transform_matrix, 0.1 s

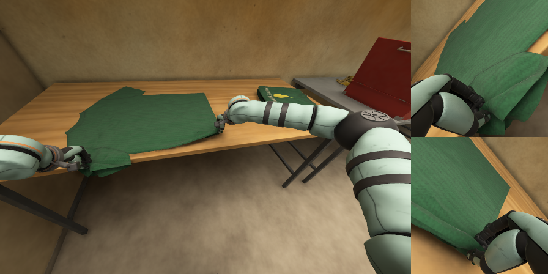R 674 -238 31, 1 0 -100, 100 0 1, 0, tips 15 36 102, 18 49 105, 6 49 105. L 571 267 35, 1 0 -100, -100 0 -1, 0, tips 15 -39 101, 18 -51 105, 5 -47 103. Base. Head -15 28. Camera 228 -23 446, 69 -23 -69, -25 -97 7
right matrix: -0.001 1.000 0.007 0.674 1.000 0.001 -0.002 -0.238 -0.002 0.007 -1.000 0.031; gripper: 0.000; thumb: 0.015 0.036 0.102; index: 0.018 0.049 0.105; middle: 0.006 0.049 0.105
left matrix: -0.001 -1.000 0.006 0.571 -1.000 0.001 -0.002 0.267 0.002 -0.006 -1.000 0.035; gripper: 0.000; thumb: 0.015 -0.039 0.101; index: 0.018 -0.051 0.105; middle: 0.005 -0.047 0.103
base: 0.000 0.000 0.000
head: -0.261 0.488

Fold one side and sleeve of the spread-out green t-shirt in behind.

right matrix: -0.001 1.000 0.003 0.657 1.000 0.001 -0.002 -0.239 -0.002 0.003 -1.000 0.032; thumb: 0.018 0.067 0.082; index: 0.016 0.024 0.091; middle: 0.005 0.036 0.098
left matrix: -0.001 -1.000 0.002 0.553 -1.000 0.001 -0.002 0.268 0.002 -0.002 -1.000 0.035; thumb: 0.019 -0.067 0.082; index: 0.016 -0.024 0.091; middle: 0.004 -0.037 0.098
